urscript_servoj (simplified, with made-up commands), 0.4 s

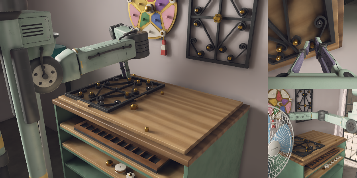R joints 17 95 -92 79 83 -83 86, 842 228 51, 25 0 -97, 39 91 10, 18. Torso joints 621. Base. Camera -136 -697 477, 70 62 -36, 66 -75 -2
servoj([0.2979, 1.6595, -1.5991, 1.3724, 1.4443, -1.4437, 1.5049])
rq_move(217)
set_torso([0.621])
set_base([0.000, 0.000, 0.0000])

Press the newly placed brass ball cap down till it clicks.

servoj([0.2982, 1.6625, -1.5955, 1.3733, 1.4467, -1.4477, 1.5052])
rq_move(194)
